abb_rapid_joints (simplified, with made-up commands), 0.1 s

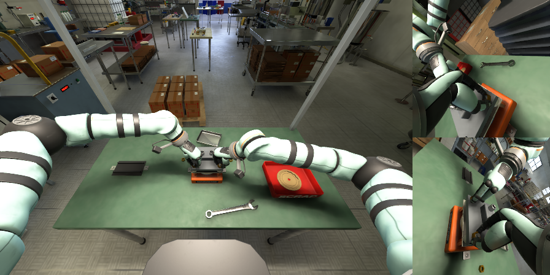R joints 58 50 -61 120 72 -70 48, 419 -54 120, 0 0 -100, 60 80 0, 5, tips 13 27 104, 13 51 105, 5 37 53. L joints 81 48 -85 97 135 -60 -45, 420 50 120, -1 0 -100, 36 93 0, 4, tips 12 -28 104, 14 -52 105, 6 -38 53. Torso joints 289. Base. Head 0 42. Camera 119 1 598, 69 0 -73, 0 -100 0
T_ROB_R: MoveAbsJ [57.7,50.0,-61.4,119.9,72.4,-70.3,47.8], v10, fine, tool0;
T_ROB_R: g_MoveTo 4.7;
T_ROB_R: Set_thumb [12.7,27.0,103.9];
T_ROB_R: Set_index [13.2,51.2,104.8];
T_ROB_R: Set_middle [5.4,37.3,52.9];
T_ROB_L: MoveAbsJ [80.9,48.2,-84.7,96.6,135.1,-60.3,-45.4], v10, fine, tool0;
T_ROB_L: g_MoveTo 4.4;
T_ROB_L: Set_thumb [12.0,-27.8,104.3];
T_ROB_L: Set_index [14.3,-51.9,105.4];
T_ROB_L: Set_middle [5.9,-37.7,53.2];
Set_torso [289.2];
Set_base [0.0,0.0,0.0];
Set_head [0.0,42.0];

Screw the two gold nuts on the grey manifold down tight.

T_ROB_R: MoveAbsJ [57.4,46.2,-62.4,124.0,63.7,-88.0,81.7], v200, fine, tool0;
T_ROB_R: g_MoveTo 0.0;
T_ROB_R: Set_thumb [15.4,41.3,99.1];
T_ROB_R: Set_index [15.0,38.2,99.8];
T_ROB_R: Set_middle [5.3,37.3,52.8];
T_ROB_L: MoveAbsJ [80.9,40.4,-81.7,85.2,147.9,-84.2,-62.2], v500, fine, tool0;
T_ROB_L: g_MoveTo 0.0;
T_ROB_L: Set_thumb [13.7,-42.2,99.7];
T_ROB_L: Set_index [15.9,-37.7,100.2];
